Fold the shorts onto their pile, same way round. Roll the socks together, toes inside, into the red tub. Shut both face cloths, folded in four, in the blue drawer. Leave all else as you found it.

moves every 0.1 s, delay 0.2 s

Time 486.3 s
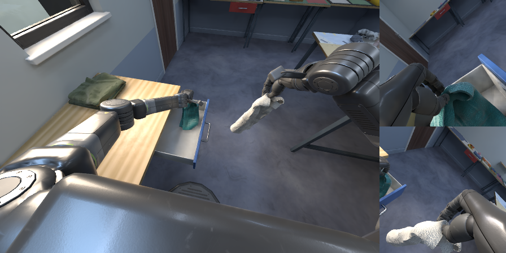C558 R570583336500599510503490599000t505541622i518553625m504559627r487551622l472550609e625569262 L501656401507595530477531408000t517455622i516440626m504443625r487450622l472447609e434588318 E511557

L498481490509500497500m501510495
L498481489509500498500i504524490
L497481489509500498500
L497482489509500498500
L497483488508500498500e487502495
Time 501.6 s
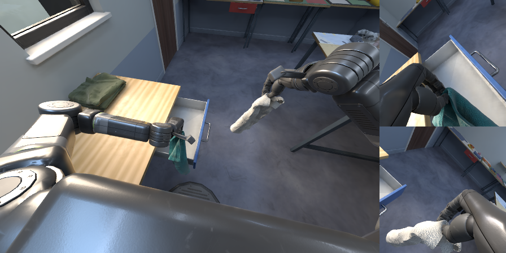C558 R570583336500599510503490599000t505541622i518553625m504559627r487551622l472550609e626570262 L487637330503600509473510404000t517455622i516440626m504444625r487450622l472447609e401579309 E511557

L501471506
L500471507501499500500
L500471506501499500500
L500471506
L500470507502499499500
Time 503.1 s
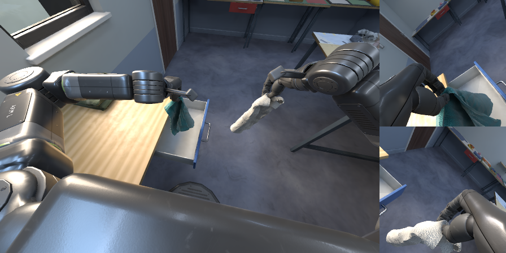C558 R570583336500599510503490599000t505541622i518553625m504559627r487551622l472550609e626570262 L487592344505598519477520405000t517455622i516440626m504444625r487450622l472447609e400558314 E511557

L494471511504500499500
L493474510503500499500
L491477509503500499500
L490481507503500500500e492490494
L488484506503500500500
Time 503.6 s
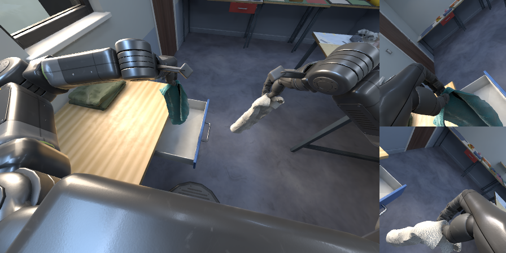C558 R570583336500599510503490599000t505541622i518553625m504559627r487551622l472550609e626570262 L484577350506597525477525406000t517454622i516440626m504444625r487450622l472447609e397552313 E511557

L486486505503499499500
L481488506503499499500
L478490507503499499500
L474490508
L471490508503499500500
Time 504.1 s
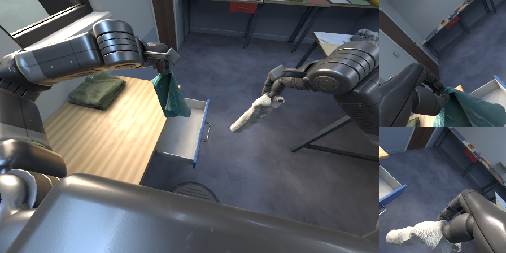C558 R570582336500599510503490599000t505541622i518553625m504559627r487551622l472550609e626569262 L477570354507595529478530407000t517454622i516440626m504444625r487450622l472447609e391548308 E511557

L467491508503499500500
L465492509503499499500
L462493510
L461494510503499500500
L460496509503499500500
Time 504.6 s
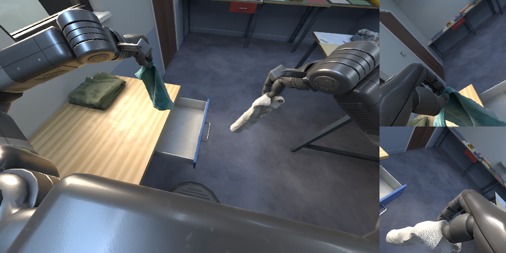C558 R570582336500599510503490599000t505541622i518553625m504559627r487551622l472550609e626569262 L459566360508594534480535408000t517454622i516440626m504443625r487450622l472447609e378549293 E511557

L461497508503499499500
L475498505
L491499502
L500499500
hold
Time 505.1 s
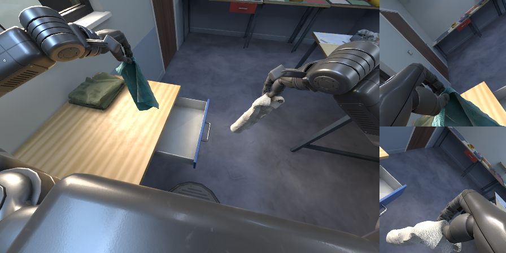C558 R570582336501599511503489599000t505541622i518553625m504559627r487551622l472550609e626569263 L444565364508593537481538409000t517454622i516440626m504443625r487450622l472447609e372549281 E511557

hold
hold
hold
hold
hold
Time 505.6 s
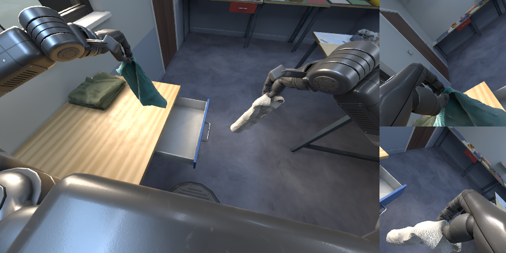C558 R570582336501599510503490599000t505541622i518553625m504559627r487551622l472550609e626569262 L444565363508593537481538409000t517454622i516440626m504443625r487450622l472447609e371549281 E511557

B500500507
B500500522
B500500540
B500500553
B500500562
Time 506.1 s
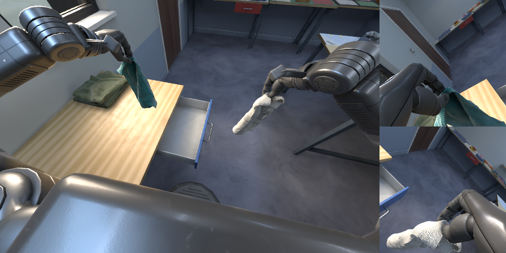C558 R570582336500599511503489599000t505541622i518553625m504559627r487551622l472550609e626569260 L444565363508593537481538409000t517454622i516440626m504443625r487450622l472447609e372549283 E511557

B500500563
B500500561
B500500551
B500500539
B500500521
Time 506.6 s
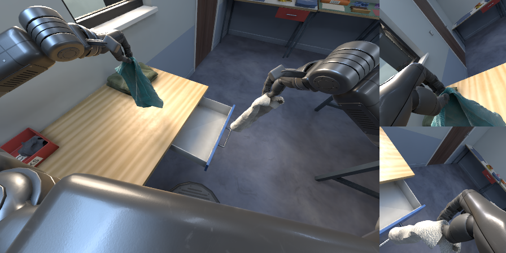C558 R570582336501599510503490599000t506541623i518553625m504559627r487551622l472550609e627569260 L444565363508593537481538409000t517454622i516440626m504443625r487450622l472447609e373549283 E511557

hold
hold
hold
hold
hold
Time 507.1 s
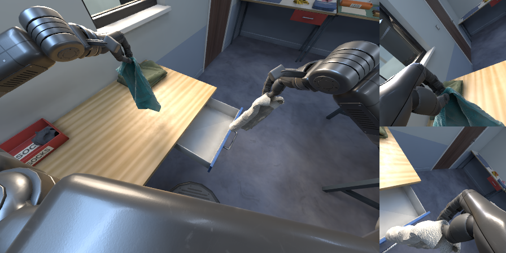C558 R570582336501599510503490599000t506541623i518553625m504559627r487550622l472550609e626569262 L444565363508593537481538409000t517454622i516440626m504443625r487450622l472447609e371549281 E511557

hold
E496499
E479498
E456496
E441496
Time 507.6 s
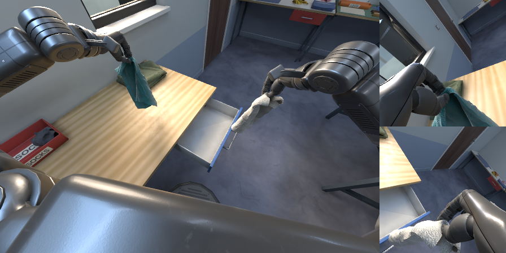C557 R567582338500599511501489599000t506541623i518553625m504559627r487550622l472550609e625569265 L441565362507593537484538409000t517454622i516440626m504443625r487450622l472447609e370549278 E510556

E448496
hold
hold
hold
hold
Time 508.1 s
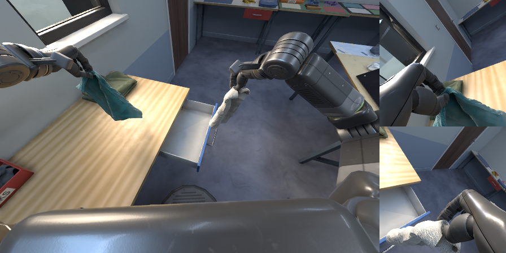C556 R542582350498599510479489597000t506541623i518553625m504559627r487550622l472550609e615570292 L414565346499593538504538407000t517454622i516440626m504443625r487450622l472447609e363549248 E497555

hold
hold
hold
hold
hold
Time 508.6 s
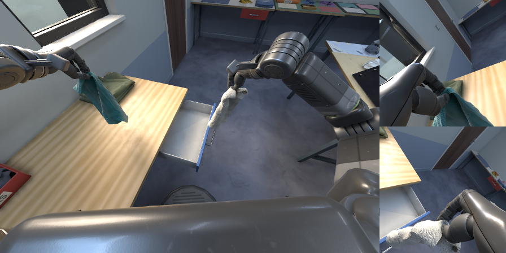C556 R541582350498599510478489597000t506541623i518553625m504559627r487550622l472550609e614570293 L412565345498593538505538408000t517454622i516440626m504443625r487450622l472447609e363549246 E497555

hold
R491500504500502500500
R480502508500504500500
R475504510500505500500
R475504510500505500500
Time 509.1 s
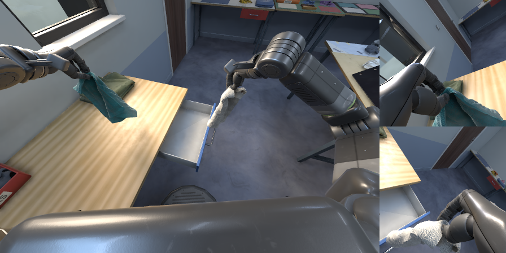C556 R539583351498599510480490597000t506541623i518553625m504559627r487550622l472550609e613570294 L412565345498593538505538408000t517454622i516440626m504443625r487450622l472447609e363549247 E497555

R477505509500505500500
R479505508501505500500
R480506508501505500500
R481507507501505500500
R482508506500505500500
